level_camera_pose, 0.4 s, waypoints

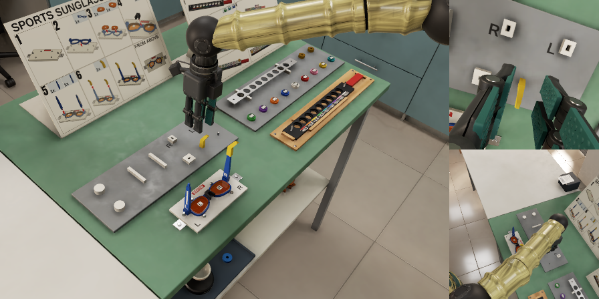R 8 716 839, 0 100 -1, 64 1 77, 30. Camera 802, 7 70 72, 100 -10 0
R502679460500600499564501577030

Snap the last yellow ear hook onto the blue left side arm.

R502693460500600501565500576030
